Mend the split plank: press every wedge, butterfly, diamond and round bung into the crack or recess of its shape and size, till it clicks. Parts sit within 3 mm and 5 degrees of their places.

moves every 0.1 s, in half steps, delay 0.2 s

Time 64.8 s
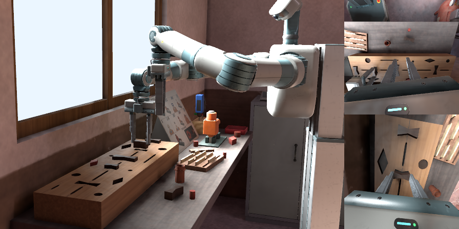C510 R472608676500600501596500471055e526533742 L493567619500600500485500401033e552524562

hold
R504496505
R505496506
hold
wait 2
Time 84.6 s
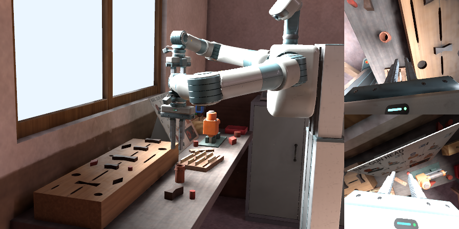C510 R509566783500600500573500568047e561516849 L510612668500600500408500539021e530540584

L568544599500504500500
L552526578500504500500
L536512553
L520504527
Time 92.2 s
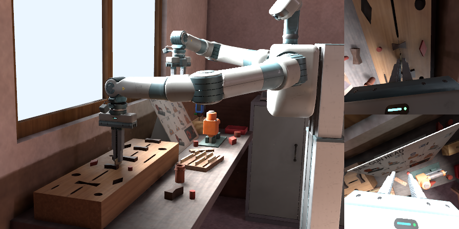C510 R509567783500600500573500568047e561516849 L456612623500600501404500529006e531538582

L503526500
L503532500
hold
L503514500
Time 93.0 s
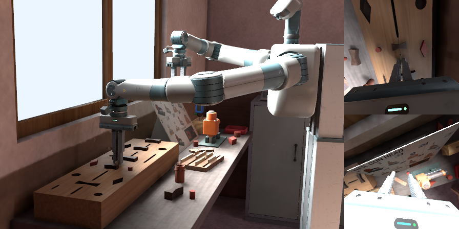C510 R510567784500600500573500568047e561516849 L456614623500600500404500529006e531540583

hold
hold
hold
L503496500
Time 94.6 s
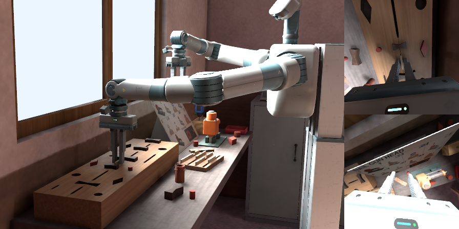C510 R509566783500600500573500568047e561516849 L456613623500600500404500529016e531539583

L542466544500502500500
L560480568
L577490588500504500500
L588496599500504500500
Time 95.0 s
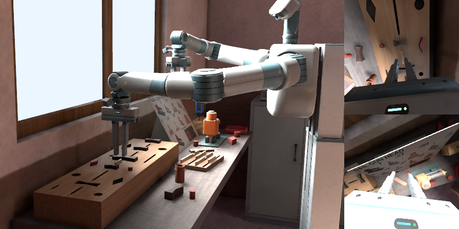C510 R509566783500600500573500568047e561516849 L458606626500600500404500529021e532536582

L592498606500506500500e495500506
L595498609502506499500
L596498611502506499500
L596498611
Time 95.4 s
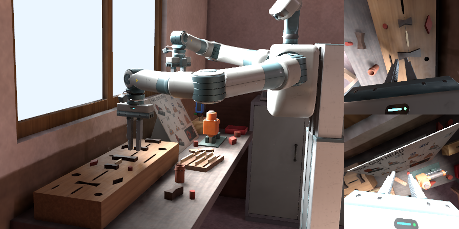C510 R509566783500600500573500568047e561516849 L471605640499600500405499531021e533537581

L596500608500504497500
L596498608500506497500
L596498608
L596498608502506499500
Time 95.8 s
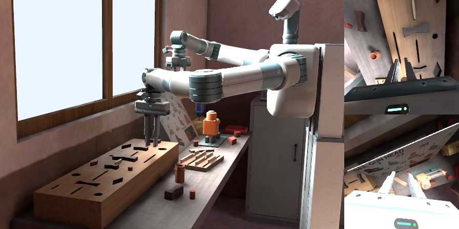C510 R509566783500600500573500568047e561516849 L486605657499600500406499534021e530538584

L596500608502506499500e458508568
L595504609
L594514607502506499500
L594528605
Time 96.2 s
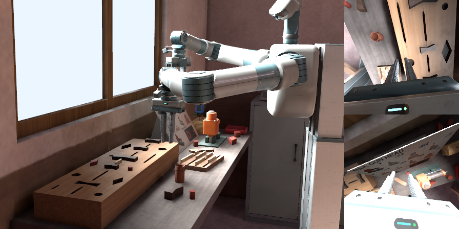C510 R509567783500600500573500568047e561516849 L501605674499600500407499537021e525540592

L592546601502506499500
L589560598
L587566598500504500500
L584564595500504500500
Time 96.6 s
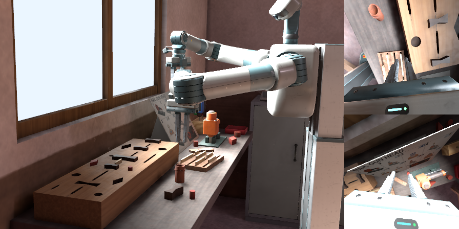C510 R509567784500600500573500568047e561516849 L516609691500600500408500540021e518543606

L582552591500504500500
L574536580502504499500
L557520560502504499500
L536508538
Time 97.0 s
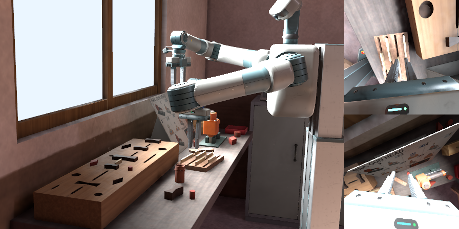C510 R509567784500600500573500568047e561516849 L529619706500600500409500542021e514553623

L520502520
hold
hold
hold
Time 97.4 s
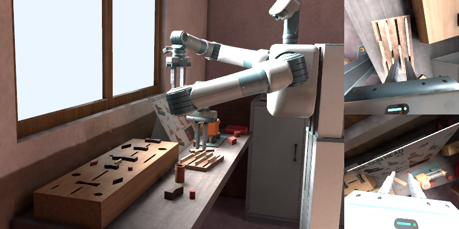C510 R510567784500600500573500568047e561516849 L537622715500600500410500543021e513557633

hold
hold
L502498496
L501500494
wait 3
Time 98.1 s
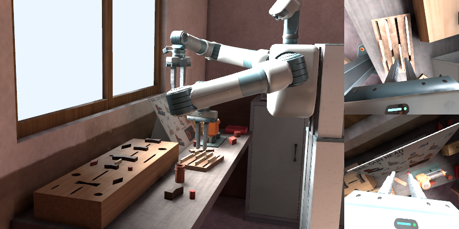C510 R509567784500600500573500568047e561516849 L537622715500600500410500543021e513557633

L502508499
L502518499
L502528499
L500532497
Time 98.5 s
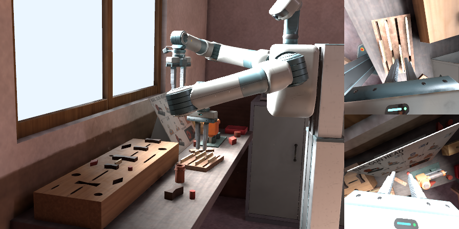C510 R510567784500600500573500568047e561516849 L537623715500600500410500543021e513557633

L500530497
L502524499
L502514499
hold
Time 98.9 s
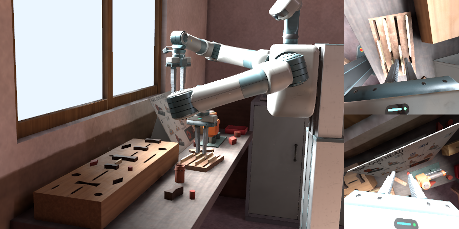C510 R509567784500600500573500568047e561516849 L537627714500600500410500543021e514560633

L502502499
L502500499500500500479
hold
hold
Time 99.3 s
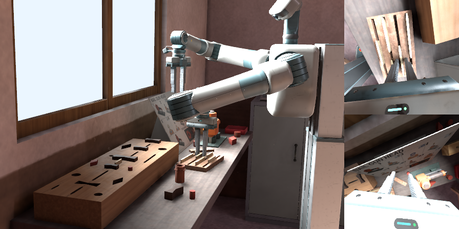C510 R509567784500600500573500568047e561516849 L537629715500600500410500543021e515561633

hold
L502496499
L502484499
L500464497
L495434489
L486408478
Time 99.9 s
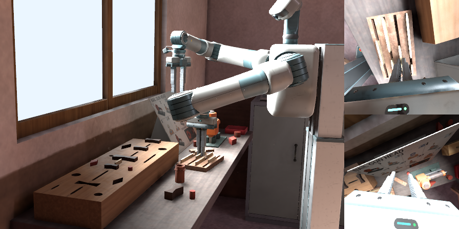C510 R509567784500600500573500568047e561516849 L537629715500600500410500543006e515561633

L471394454500498500500
L455390432
L442398411500496500500
L434412400
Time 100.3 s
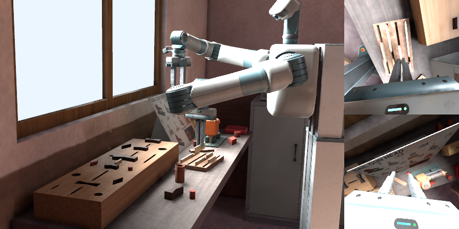C510 R509567784500600500573500568047e561516849 L535617712500600500410500543006e513553630

L427436390500496500500
L419460383500496500500e543458376
L416480378500496500500
L416492375500496500500
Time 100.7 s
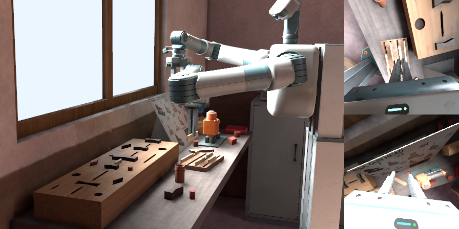C510 R509567784500600500573500568047e561516849 L524602697500600501409500541006e515542613

L416496375500496500500
L416498375501496502500
L416498375501496502500
L416498375501496502500
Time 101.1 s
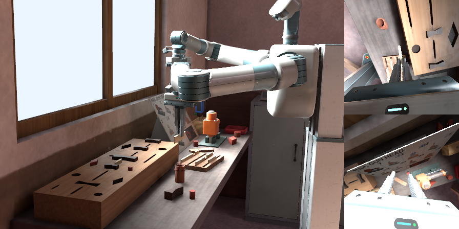C510 R509567784500600500573500568047e561516849 L510600678501600501408500539006e524538594

L413498375500494500500
L415498377e542490449
L415500377500494500500e536488458
L416498375
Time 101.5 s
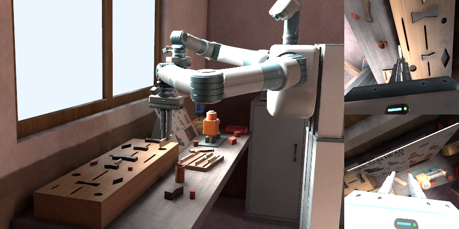C510 R509566783500600500573500568047e561516849 L496600659501600502407500537006e533537581

L415498377500496503500
L415498377500496503500
L415498377500496503500
L415498377500496503500
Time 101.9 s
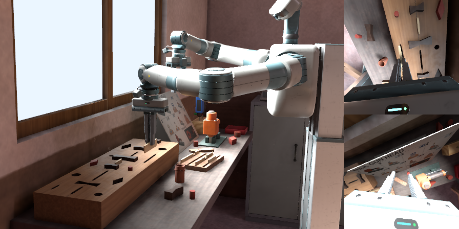C510 R509566783500600500573500568047e561516849 L482600639502600503406501535006e538535574

L416498378498496501500
L416498378500494500500
L416498378e476492525
L416498378500496503500
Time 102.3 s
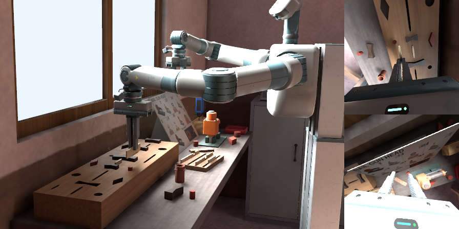C510 R509566783500600500573500568047e561516849 L468600620502600504406500533006e540535573

L420502385500496503500
L428508394
L445524421498496501500
L461536447
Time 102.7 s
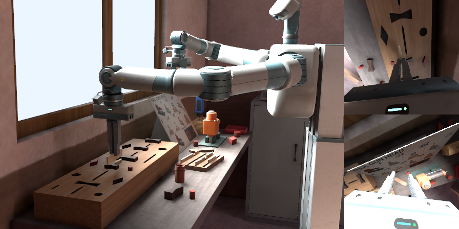C510 R509567783500600500573500568047e561516849 L454600600502600505405500531006e536534577

L480540473
L493532490
L499520498
hold
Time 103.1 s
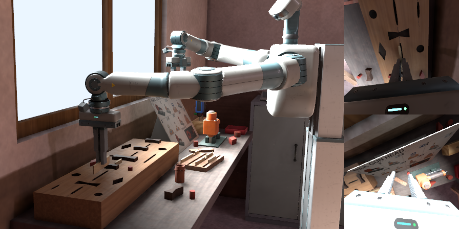C510 R509566783500600500573500568047e561516849 L446605589502600505404500529006e531536583

hold
hold
hold
hold
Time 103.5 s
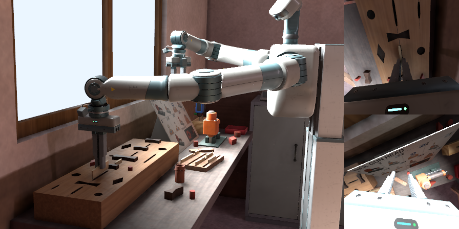C510 R509566783500600500573500568047e561516849 L445608589501600504404500529006e530537584

hold
L505496504
L505496506
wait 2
L504496502
hold
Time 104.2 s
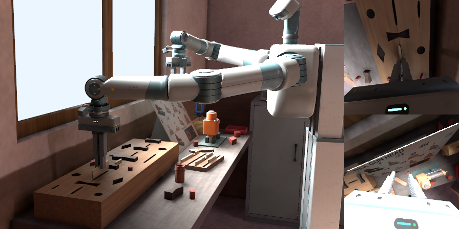C510 R509566783500600500573500568047e561516849 L446608589501600504404500529006e530537584

hold
L501502502
L501506502
L502510499
L500510497498500501500
L502510499495500504500
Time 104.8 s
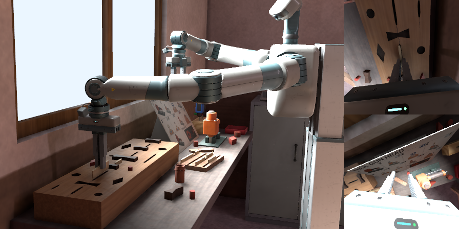C510 R509566783500600500573500568047e561516849 L446609589502600504404500529006e530538584

L502510503492500503500
L504512505492500503500
L504514502
L504518502
